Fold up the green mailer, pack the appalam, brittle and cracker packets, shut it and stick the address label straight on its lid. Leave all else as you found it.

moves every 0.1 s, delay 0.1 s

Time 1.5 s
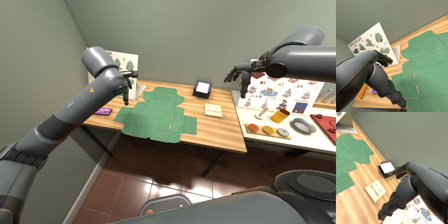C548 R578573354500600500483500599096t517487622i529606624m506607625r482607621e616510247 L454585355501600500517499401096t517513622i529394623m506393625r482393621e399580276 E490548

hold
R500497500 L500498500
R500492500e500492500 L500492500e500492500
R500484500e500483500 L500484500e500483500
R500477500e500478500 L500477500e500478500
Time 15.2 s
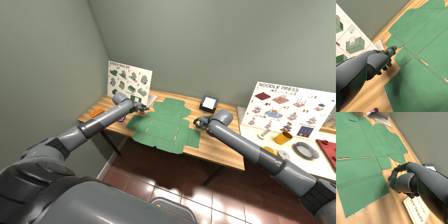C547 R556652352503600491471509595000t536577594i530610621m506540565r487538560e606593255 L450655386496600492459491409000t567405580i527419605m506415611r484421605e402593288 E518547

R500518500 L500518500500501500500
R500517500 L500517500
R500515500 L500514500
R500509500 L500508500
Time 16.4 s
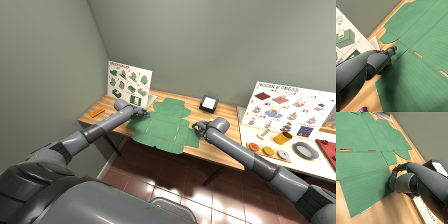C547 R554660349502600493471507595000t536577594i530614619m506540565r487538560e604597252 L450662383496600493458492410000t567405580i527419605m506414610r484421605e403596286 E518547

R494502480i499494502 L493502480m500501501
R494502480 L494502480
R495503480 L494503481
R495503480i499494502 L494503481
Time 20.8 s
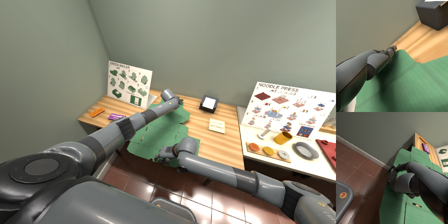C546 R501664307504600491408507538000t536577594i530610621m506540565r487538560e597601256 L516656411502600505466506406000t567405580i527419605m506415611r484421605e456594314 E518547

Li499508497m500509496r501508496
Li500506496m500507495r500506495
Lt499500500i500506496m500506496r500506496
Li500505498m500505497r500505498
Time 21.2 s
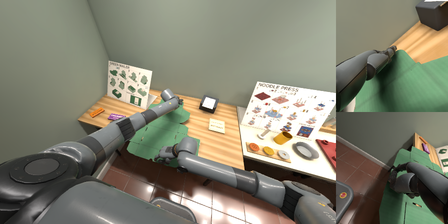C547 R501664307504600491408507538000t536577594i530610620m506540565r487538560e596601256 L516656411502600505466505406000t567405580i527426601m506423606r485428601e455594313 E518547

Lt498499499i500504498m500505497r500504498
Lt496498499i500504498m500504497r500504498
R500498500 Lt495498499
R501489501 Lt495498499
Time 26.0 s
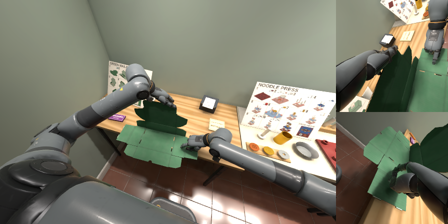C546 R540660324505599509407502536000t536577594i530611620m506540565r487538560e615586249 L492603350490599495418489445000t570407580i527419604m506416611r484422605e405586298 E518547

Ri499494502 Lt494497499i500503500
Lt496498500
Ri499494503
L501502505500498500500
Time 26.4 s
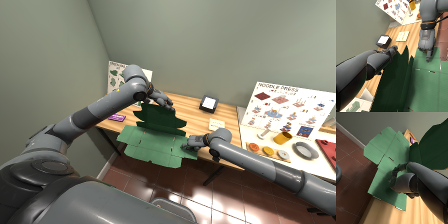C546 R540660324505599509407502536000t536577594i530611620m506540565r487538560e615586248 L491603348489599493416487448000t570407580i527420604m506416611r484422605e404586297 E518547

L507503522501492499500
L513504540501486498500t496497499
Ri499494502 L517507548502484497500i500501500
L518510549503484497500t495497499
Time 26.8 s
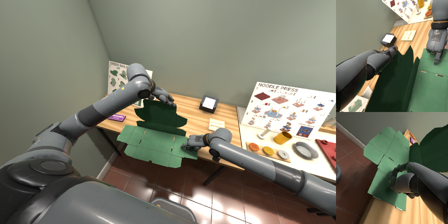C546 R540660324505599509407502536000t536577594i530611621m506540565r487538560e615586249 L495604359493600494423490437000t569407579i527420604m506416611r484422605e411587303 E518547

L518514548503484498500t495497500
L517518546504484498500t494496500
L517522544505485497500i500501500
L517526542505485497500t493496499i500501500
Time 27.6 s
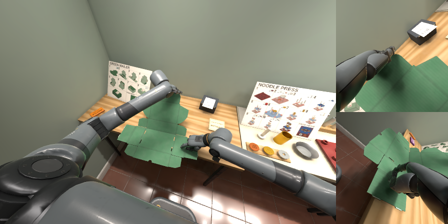C546 R540660324505599509407502536000t536577594i530611620m506540565r487538560e615586248 L510623394500600501457501410000t563403579i527420605m506416611r484421605e435593313 E518547

L512509532t504502500
Ri499493502 L507491522
L502475512501502500500
L499465505500505500500
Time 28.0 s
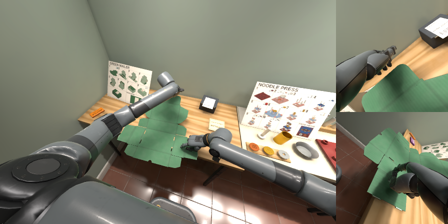C546 R540660324505599509407502536000t536577594i530611620m506540565r487538560e615586248 L514625405501600503464503407000t566405579i527419605m506416611r484421605e442590316 E518547

Ri499492503 L498461500499506501500
Ri499492503 L497464497498506501500
Ri499491503 L498478498
L499494500499502500500
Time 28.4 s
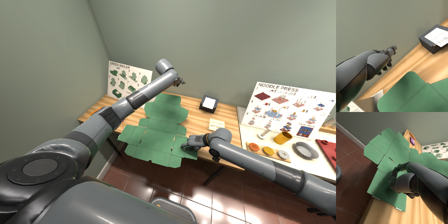C546 R540660324505599509407502536000t536577594i530611620m506540565r487538560e615586249 L513608405501600502456502410000t567405579i527419605m506416611r484421605e441584320 E518547

hold
Ri499491503 L500501502500500500500
Li500499500
Ri499491504 Lt499499500i501493504m500496502r500499501
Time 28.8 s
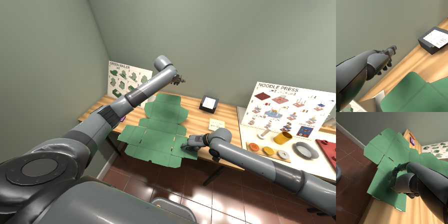C546 R540660324505599509407502536000t536577594i530610620m506540565r487538560e615586248 L513608405501600501455501411000t567405579i527419605m506416611r484421605e441584320 E518547

Lt497497498i502473508m500480508r499490505
Lt495495496i505452500m500457506r497469509
Ri499492503 Lt495495497i505452488m500449495r495450500
Lt496496497i503469484m500460486r496453489
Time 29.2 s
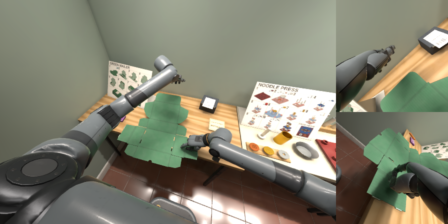C546 R540660324505599509407501536000t536577594i530610621m506540565r487538560e615586248 L513608405501600501455501411013t563400576i532371607m506372618r481387615e441584320 E518547

Ri499493502 Lt495497498m500477486r497472486
Lt496498499i500498498m500492493
Lt499501502i499505505m500507505
Ri499492502 Lt499508510i498514513m500553521r502519513
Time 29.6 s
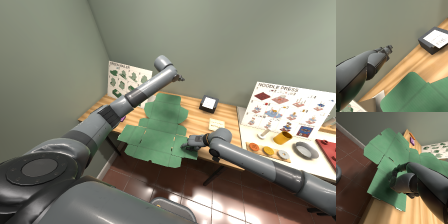C546 R540660324505599509407501536000t536577594i530610621m506540565r487538560e615586248 L513608405501600501455501411026t558397574i533359599m506351605r479360601e441584320 E518547

Lt493515516i498519515m500597497r507573515
Lt483520516i498520514m500592456r508598478
Lt481515509m500549442r505573444
Ri499491503 Lt486508502i499507504r501527448
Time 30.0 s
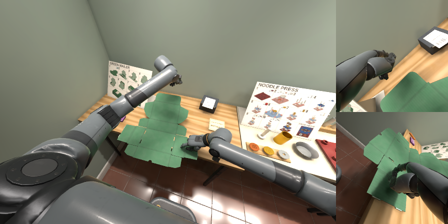C546 R540660324505599509407502536000t536577594i530610620m506540565r487538560e615586248 L513608405501600501455501411000t546415592i530381616m506457588r487452599e441584320 E518547

Lt493506502i499507503
Lt497503500m500500496r500499493
L500503500499501500500
L500517497498507501500t499501501i500501501
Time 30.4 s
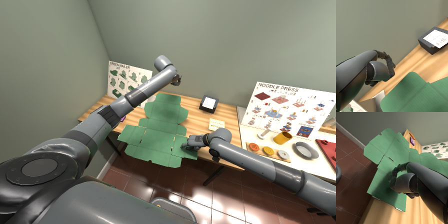C546 R540660324505599509407502536000t536577594i530610620m506540565r487538560e615586248 L513608405501600501455501411000t536422593i530389620m506459565r487462560e441584320 E518547

L500533495496512503500
L500543496496512503500
L500544497497508502500
L499532497499504501500e498507496
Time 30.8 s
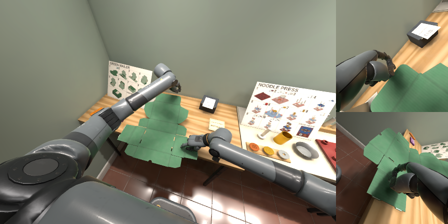C546 R540660324505599509407502536000t536577594i530610620m506540565r487538560e615586248 L513622403497600497442495418000t535422594i530390621m506460565r487462560e442586318 E518547

L499516495
L496498486499501500500
L493484476499501500500
L491473472498504501500
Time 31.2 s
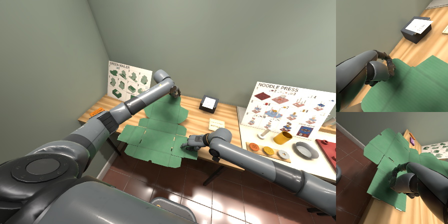C546 R540660324505599509407501536000t536577594i530610620m506540565r487538560e615586248 L511625396497600496440495420000t535422594i530389620m506460565r487462560e436589315 E518547

L490467473496507503500
L490467475495510504500
L490469476494513506500i500505502
L491472478493514507500
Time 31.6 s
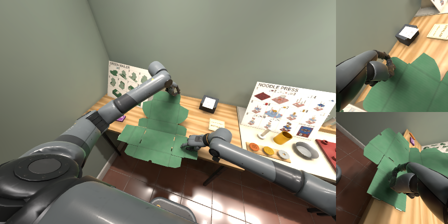C546 R540660324505599509407501536000t536577594i530610620m506540565r487538560e615586248 L507612386492599493431489428000t535422594i530387620m506460565r487462560e430587315 E518547

L491475481493515507500i499505502
Ri499491504 L490479480494516506500
L490482478495517504500
L489484476496518503500
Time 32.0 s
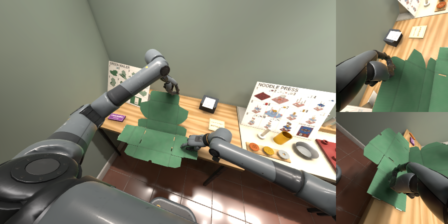C546 R540660324505599509407501536000t536577594i530610621m506540565r487538560e615586248 L502600375480597488417477450000t535422594i529391621m506460565r487462560e426580317 E518547

Ri499492503 L488487475497518502500
Ri499491503 L488491474496517500500
L489494473495517499500
Ri499493502 L490496473494517499500i500501500
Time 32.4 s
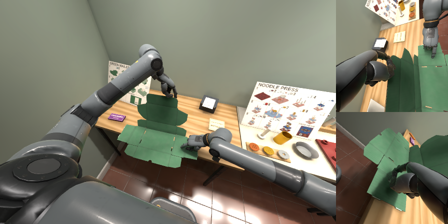C546 R540660324505599509407501536000t536577594i529610621m506540565r487538560e615586248 L497596365477597490407475471000t535422594i529391621m506460565r487462560e422579315 E518547

L491498473493517499500
Ri499492502 L492501473492516499500
Ri499493502 L492504473492516499500i500499500e489496495
L492508470492515499500e482492492
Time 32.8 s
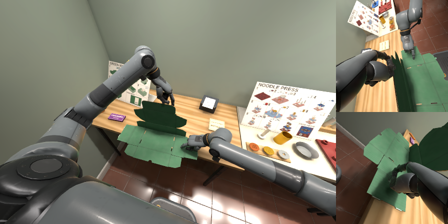C546 R540660324505599509407501536000t536577594i530610621m506540565r487538560e615586248 L493595353476596487403476498000t535422594i529392621m506460565r487462560e418580312 E518547

Ri499492502 L491511469493512498500i500499499e483498489
L493512477495507498500e487505488
Ri499491502 L496514488498503498500i500499499
L500527500i500501500
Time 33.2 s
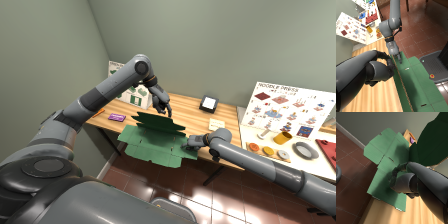C546 R540660324505599509407502536000t536577594i530610620m506540565r487538560e615586249 L490599341476596484403479514000t535422594i529390620m506460565r487462560e411579308 E518547

L502541508499500499500i500500501
Ri499490503 L503547513
Ri499491503 L503547515
L503547514501500499500
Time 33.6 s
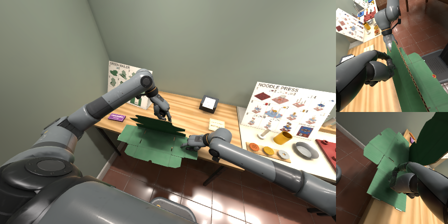C546 R540660324505599509407502536000t536577594i530610620m506540565r487538560e615586248 L491619345478596482403480515000t535422594i530390621m506460565r487462560e412586305 E518547

L503547513501500498500
Ri499489503 L502544512501500498500
L502540511501500498500
Ri499489504 L501537510501500497500
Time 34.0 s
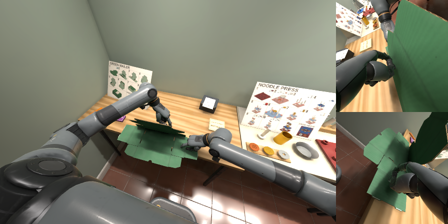C546 R540660324505599509407502536000t536577594i530610620m506540565r487538560e615586248 L492635350481597483402483514000t535422594i530390621m506460565r487462560e414590303 E518547

Ri499490504 L500535507501501496500
L498530498502501494500
L495526489503501492500
L494522485503501494500
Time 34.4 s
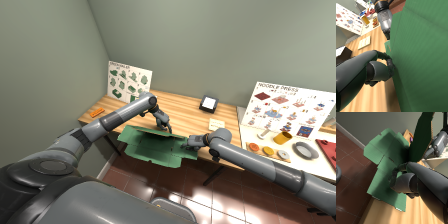C546 R540660324505599509407501536000t536577594i530610621m506540565r487538560e615586248 L492649349491598485401493515000t535422594i530389620m506460565r487462560e414596297 E518547

L495518486i500501500
L498515489500501501500
hold
L500512494i499506502
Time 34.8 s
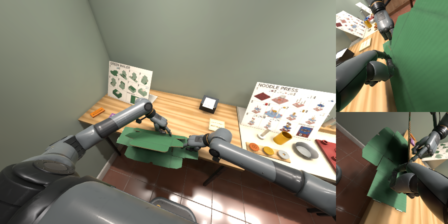C546 R540660324505599509407501535000t536577594i529607622m506540565r487538560e616586249 L491652348497599487401498513000t535422594i530386619m506460565r487462560e412598294 E518547

Ri499493502
Ri500494501 L500509497
hold
Ri500495501
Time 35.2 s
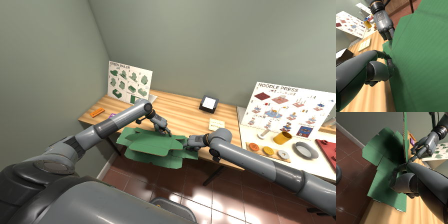C546 R540660324505599509406501535000t536577594i529608621m506540565r487538560e616586249 L491652347497599486401498513000t535422594i530386619m506460565r487462560e411598294 E518547

hold
Ri500495502 Li499506502
Li499506503
L501502502500502506500
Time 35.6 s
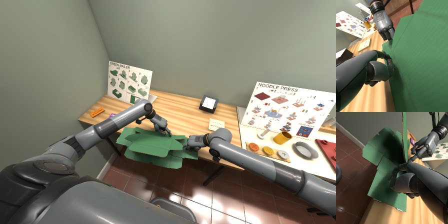C546 R540660324505599509406501535000t536577594i529609621m506540565r487538560e615586249 L491652347496599486401498513000t535422594i530387619m506460565r487462560e411598294 E518547

L504487514498501509500i499507503
Ri500496502 L503475528495499510500i499509503
L496472538491496505500
L487473540489495499500i500501500
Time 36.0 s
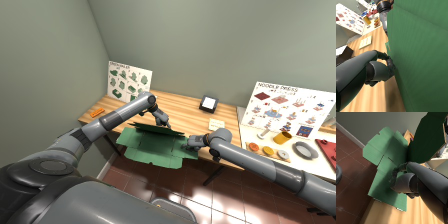C546 R540660324505599509406501535000t536577594i529610621m506540565r487538560e615586249 L491644356488597478401490512000t535422594i529395622m506460565r487462560e417594303 E518547

L483468535492496497500i500496499
L482462529496497498500i501495498
R501508500i500496501 L483459523498498499500
R502508500 L486457520500499500500
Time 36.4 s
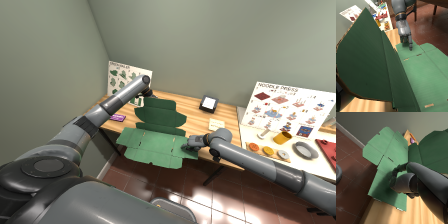C546 R540660324505599509406501535000t536577594i529609621m506540565r487538560e616586249 L485630367493595470400495508000t535422594i529391621m506460565r487462560e421588309 E518547

L489454517503499500500i500499500
L493453513505498500500
L496451509507498500500
L497451506507498500500
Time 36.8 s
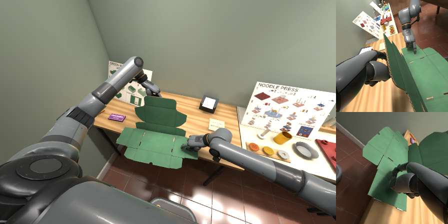C546 R540660324505599509406502535000t536577594i529609621m506540565r487538560e615586249 L480610373493597475400495505000t535422594i530390620m506460565r487462560e419580313 E518547

L496451503507498500500
L492459496507499499500
L485473479506502499500e474492485
Ri500496501 L479488464504505500500e466497475
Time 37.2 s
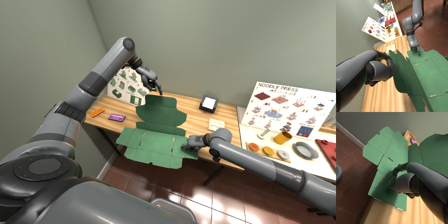C546 R540660324505599509406502535000t536577594i530610621m506540565r487538560e615586249 L477590372495599486400495503000t535422594i530390621m506460565r487462560e414574313 E518547

L477498458503507500500
L477503457502508499500
Ri500496502 L477505456501508500500
L477511458502507500500
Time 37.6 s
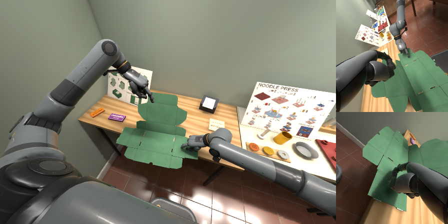C546 R540660324505599509406502535000t536577594i529609620m506540565r487538560e615586249 L468588354494600493401495513000t535422594i530390621m506460565r487462560e400574301 E518547

L478522463503506499500
L480533469504505497500
L481540474505504497500
L482543477505503497500
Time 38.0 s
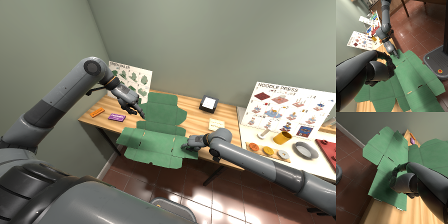C546 R540660324505599509406502535000t536577594i529610621m506540565r487538560e615586249 L457601337497600502402497520000t535422594i530390621m506460565r487462560e388581277 E518547

L483544479505503497500
Ri500497501 L484544479506503497500
L485543478506502497500
L486544477506500498500
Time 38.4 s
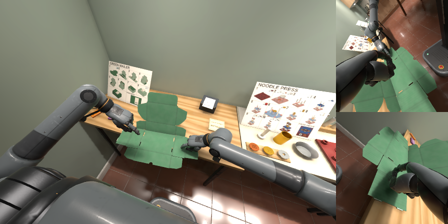C546 R540660324505599509406502535000t536577594i530610621m506540565r487538560e615586249 L450620327503599511403500524000t535422594i530390621m506460565r487462560e388589255 E518547

L488544477507497498500
L491545477507495498500
L493544477507494498500
L494541478506494498500
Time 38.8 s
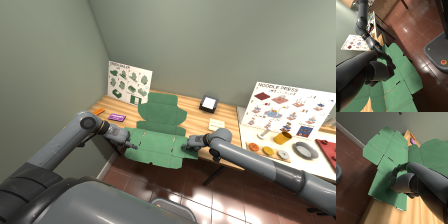C546 R540660324505599509406502535000t536577594i530610621m506540565r487538560e615586249 L446639317505597522401501517000t535422594i530390621m506460565r487462560e392592232 E518547

L495534482505495499500
L496524488503496499500
L498511495
L500503500500500500500
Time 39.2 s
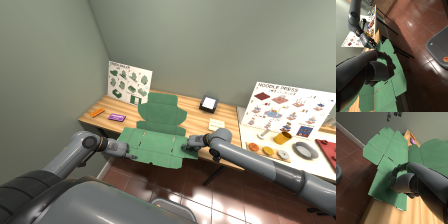C546 R540660324505599509406502535000t536577594i530610621m506540565r487538560e615586249 L444649312505596527401502511000t535422594i530390621m506460565r487462560e396592221 E518547

hold
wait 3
L500501502
hold
hold
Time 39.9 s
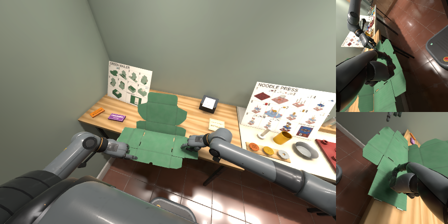C546 R540660324505599509406502535000t536577594i530610621m506540565r487538560e615586249 L445649312505596527401502511000t535422594i530390621m506460565r487462560e396591221 E518547

L485503509499495501500
L470506516497490502500
L464507518496489503500
L464507518496489503500
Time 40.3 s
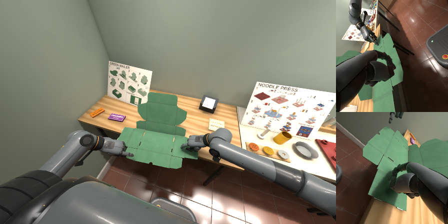C546 R540660324505599509406502535000t536577594i530610620m506540565r487538560e615586249 L436651316501597525400500502000t535422594i530390621m506460565r487462560e396592222 E518547

L463506518496489503500
L464506518496489503500
L466507518497489503500
L470509517497490503500
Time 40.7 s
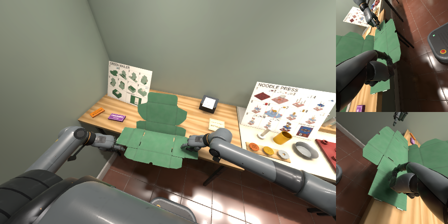C546 R540660324505599509406502535000t536577594i530610621m506540565r487538560e615586249 L420653322493598518401496486000t535422594i530390621m506460565r487462560e394592227 E518547

L482518513498494502500
L494525511
L500518509500499501500
L501507510
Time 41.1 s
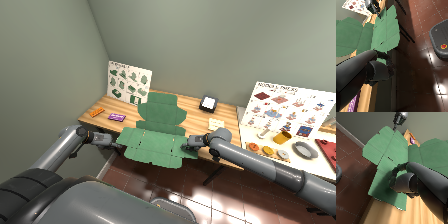C546 R540660324505599509406502535000t536577594i530610621m506540565r487538560e615586249 L414661328490598515403493479000t535422594i530390621m506460565r487462560e394595232 E518547

L501502513500502500500
L501501516500504500500
Ri500496502 L501500517500504500500
L501500517500504500500
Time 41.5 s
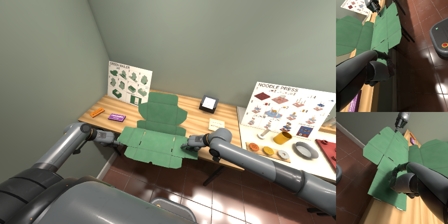C546 R540660324505599509407502536000t536577594i530611620m506540565r487538560e615586248 L415662334490598516402493483000t535422594i529390621m506460565r487462560e394596239 E518547

L501500517500504500500
L501500517500504500500
Ri500495502 L502500517500504500500
L502498514500504500500i500499500
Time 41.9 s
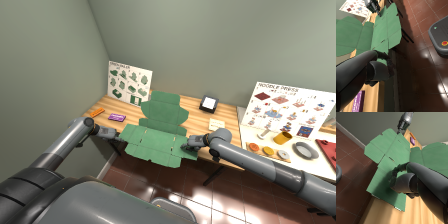C546 R540660324506599509407502536000t536577594i530612620m506540565r487538560e615586248 L415662340491598516401493488000t535422594i529390621m506460565r487462560e393597245 E518547

L499490503
Ri500494502 L496481491
L496476488
Ri500493502 L498477491
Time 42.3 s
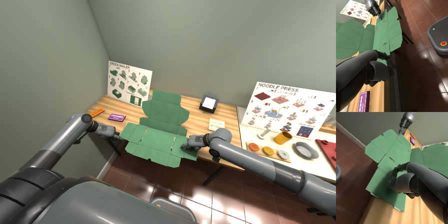C546 R540660324505599509407502536000t536577594i530612620m506540565r487538560e615586248 L414656339492598517401493491000t535422594i530389621m506460565r487462560e392596247 E518547

Ri499492503 L499486496
Ri499491503
hold
Ri499490503
R501505498499501496500 L502501499501500500500
